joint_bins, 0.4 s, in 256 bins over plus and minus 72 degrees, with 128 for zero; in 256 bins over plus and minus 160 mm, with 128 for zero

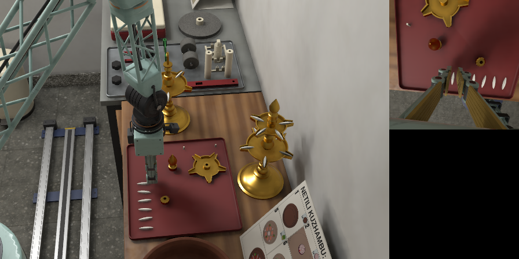R joints 52 45 131 2 5 37, 381 -452 52, 0 0 -100, -100 3 0, 16. Torso joints 220. Camera -563 -461 1283, 67 -9 -74, -11 -99 2

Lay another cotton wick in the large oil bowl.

128 132 128 130 125 127 23 128
